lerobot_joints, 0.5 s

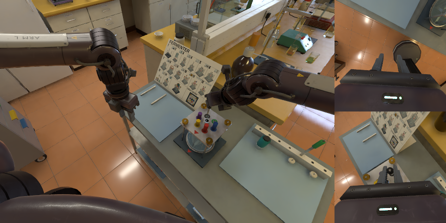R joints 98 31 -106 97 -47 -15 122, 599 -22 276, 49 30 -82, 52 -85 0, 16. L joints 120 59 -125 115 -76 10 -48, 430 279 271, 0 0 -100, -19 -98 0, 37. Torso joints 824. Base. Camera 130 25 749, 60 18 -78, 29 -96 0
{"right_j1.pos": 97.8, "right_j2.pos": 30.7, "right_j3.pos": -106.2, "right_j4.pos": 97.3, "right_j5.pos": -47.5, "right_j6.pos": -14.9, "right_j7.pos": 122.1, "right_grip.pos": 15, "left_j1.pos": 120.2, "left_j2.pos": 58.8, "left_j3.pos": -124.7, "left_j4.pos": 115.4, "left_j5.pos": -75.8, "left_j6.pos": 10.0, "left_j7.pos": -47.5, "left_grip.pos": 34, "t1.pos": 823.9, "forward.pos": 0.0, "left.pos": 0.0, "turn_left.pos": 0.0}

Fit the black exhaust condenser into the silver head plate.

{"right_j1.pos": 97.3, "right_j2.pos": 30.8, "right_j3.pos": -106.4, "right_j4.pos": 97.3, "right_j5.pos": -47.0, "right_j6.pos": -15.2, "right_j7.pos": 121.8, "right_grip.pos": 0, "left_j1.pos": 120.2, "left_j2.pos": 58.8, "left_j3.pos": -124.7, "left_j4.pos": 115.3, "left_j5.pos": -75.8, "left_j6.pos": 10.0, "left_j7.pos": -47.6, "left_grip.pos": 34, "t1.pos": 824.0, "forward.pos": 0.0, "left.pos": -0.1, "turn_left.pos": 0.0}
